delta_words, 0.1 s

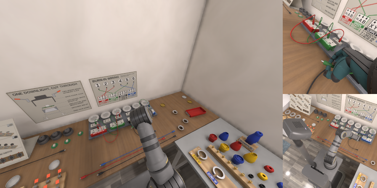R -73 718 519, -23 94 -26, -75 -1 67, 0, tips 14 28 89, 16 46 91, 6 37 59. Base. Camera 756, 0 57 82, 100 0 0

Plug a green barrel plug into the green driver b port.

R up 9 tipaway 0 close 1t502516491i502485490m500500497 B500500500
